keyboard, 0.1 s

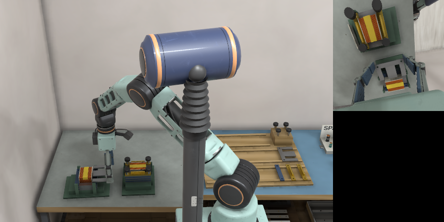R -219 1093 1378, 0 100 0, 8 0 -100, 96. Base. Camera 1170, 0 52 85, 100 1 0

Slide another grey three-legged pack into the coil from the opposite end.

> a1 f4 x9
